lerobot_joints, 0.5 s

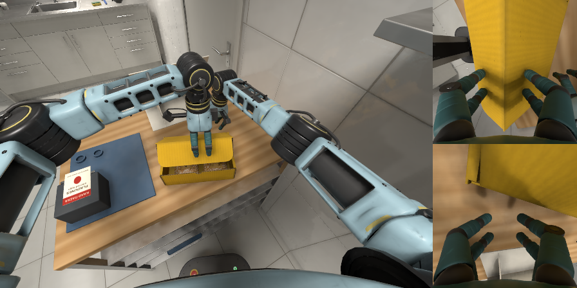R joints 71 0 -60 34 62 -81 -82, 629 -47 965, 7 18 -98, -34 93 14, 40, tips 19 -28 131, 19 27 131, -19 28 131, -19 -28 131. L joints 86 15 -82 87 -90 98 72, 451 2 1077, -7 1 -100, 100 0 -7, 62, tips 19 39 131, 19 -39 132, -19 -39 131, -19 39 131. Torso joints 789. Base. Head -6 52. Camera 129 -8 1482, 61 -7 -79, -11 -99 0
{"right_j1.pos": 71.0, "right_j2.pos": -0.1, "right_j3.pos": -59.9, "right_j4.pos": 33.8, "right_j5.pos": 61.7, "right_j6.pos": -81.0, "right_j7.pos": -81.6, "right_grip.pos": 35, "right_thumb_x.pos": 19.0, "right_thumb_y.pos": -28.5, "right_thumb_z.pos": 131.1, "right_index_x.pos": 18.6, "right_index_y.pos": 27.2, "right_index_z.pos": 130.6, "right_middle_x.pos": -18.6, "right_middle_y.pos": 28.0, "right_middle_z.pos": 130.9, "right_ring_x.pos": -18.6, "right_ring_y.pos": -28.1, "right_ring_z.pos": 131.1, "left_j1.pos": 86.5, "left_j2.pos": 15.0, "left_j3.pos": -82.2, "left_j4.pos": 87.3, "left_j5.pos": -90.3, "left_j6.pos": 98.2, "left_j7.pos": 72.2, "left_grip.pos": 55, "left_thumb_x.pos": 18.9, "left_thumb_y.pos": 38.9, "left_thumb_z.pos": 130.9, "left_index_x.pos": 18.6, "left_index_y.pos": -39.2, "left_index_z.pos": 131.6, "left_middle_x.pos": -18.6, "left_middle_y.pos": -39.2, "left_middle_z.pos": 131.0, "left_ring_x.pos": -18.6, "left_ring_y.pos": 39.4, "left_ring_z.pos": 131.0, "t1.pos": 788.5, "forward.pos": 0.0, "left.pos": 0.0, "turn_left.pos": 0.0, "pan.pos": -6.1, "tilt.pos": 52.0}

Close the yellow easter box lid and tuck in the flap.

{"right_j1.pos": 67.8, "right_j2.pos": 4.9, "right_j3.pos": -60.1, "right_j4.pos": 45.5, "right_j5.pos": 61.1, "right_j6.pos": -83.3, "right_j7.pos": -76.3, "right_grip.pos": 36, "right_thumb_x.pos": 19.0, "right_thumb_y.pos": -28.5, "right_thumb_z.pos": 131.2, "right_index_x.pos": 18.6, "right_index_y.pos": 28.1, "right_index_z.pos": 130.3, "right_middle_x.pos": -18.6, "right_middle_y.pos": 28.1, "right_middle_z.pos": 130.9, "right_ring_x.pos": -18.6, "right_ring_y.pos": -28.1, "right_ring_z.pos": 131.2, "left_j1.pos": 86.5, "left_j2.pos": 16.7, "left_j3.pos": -83.3, "left_j4.pos": 92.3, "left_j5.pos": -94.2, "left_j6.pos": 95.6, "left_j7.pos": 75.1, "left_grip.pos": 37, "left_thumb_x.pos": 18.9, "left_thumb_y.pos": 31.9, "left_thumb_z.pos": 130.9, "left_index_x.pos": 18.6, "left_index_y.pos": -30.0, "left_index_z.pos": 130.5, "left_middle_x.pos": -18.6, "left_middle_y.pos": -29.1, "left_middle_z.pos": 130.1, "left_ring_x.pos": -18.6, "left_ring_y.pos": 29.4, "left_ring_z.pos": 130.0, "t1.pos": 788.4, "forward.pos": 0.0, "left.pos": -0.1, "turn_left.pos": 0.0, "pan.pos": -6.1, "tilt.pos": 51.9}
